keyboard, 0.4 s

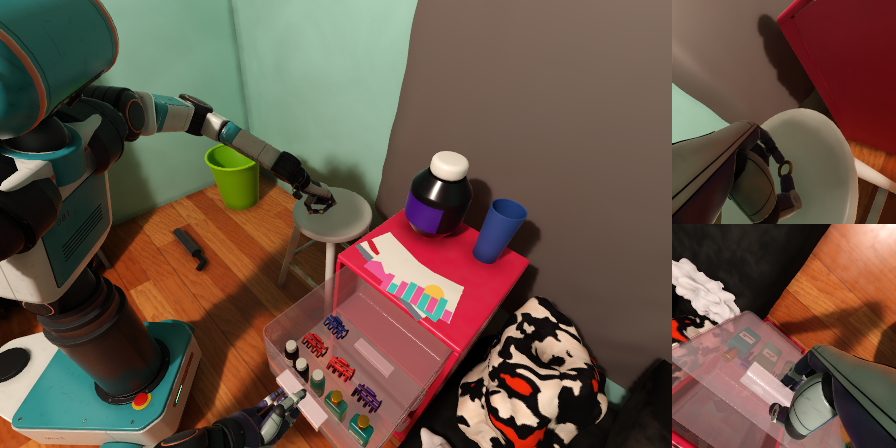R -34 659 229, 71 -1 70, 1 100 0, 9, tips 15 33 122, 21 60 122, 4 54 123, -13 58 120, -27 62 108. L -16 716 846, 1 100 1, -93 1 -36, 1, tips 18 -32 104, 19 -63 105, 7 -33 74, -8 -29 68, -17 -31 60. Camera 904, 3 67 74, 100 -5 0

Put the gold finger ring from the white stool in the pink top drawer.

R> s2 x9 thumb -1 -1 0 ring 1 -2 -1 little 0 -2 -1 L> d4 r49 s33 i1 e5 l5 x1
